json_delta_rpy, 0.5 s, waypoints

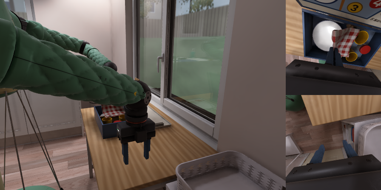R 583 -524 172, -1 0 -100, 99 11 -1, 60. L 600 145 156, 0 -1 -100, 8 -100 1, 3. Base. Camera 447 -1022 531, 29 92 -28, 95 -30 0

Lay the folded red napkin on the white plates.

{"right": {"position": {"x": 0.1, "y": 0.0, "z": 0.0}}, "left": {"position": {"x": -5.6, "y": 52.9, "z": -58.4}, "grip": 0.00}, "base": {"forward": -0.1, "left": 0.0, "turn_left": 0.0}}
